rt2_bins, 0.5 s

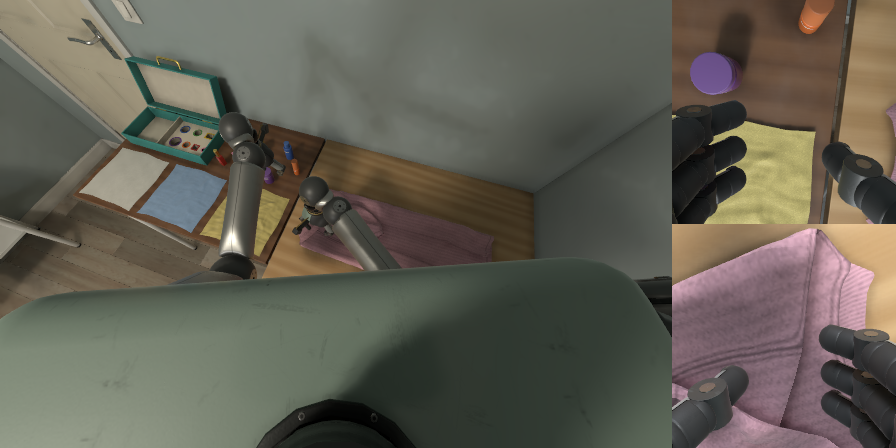R 425 32 64, 0 1 -100, 67 74 1, 44, tips 0 -31 145, 23 29 146, 0 30 147, -23 30 147. L 613 186 154, 22 -10 -97, -38 -93 1, 45, tips 0 33 144, 23 -31 146, 0 -31 146, -23 -31 146. Base. Head -4 66. Camera 114 -3 787, 40 -3 -91, -7 -100 0

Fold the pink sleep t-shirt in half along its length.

0 114 147 121 128 129 169 167 128 128 128 128 128 128 128 128 128 128 128 128 128 128 128 128 128 128 162 128 128 128 128 128 128 128 128 128 128 128 128 128 128 128 128 128
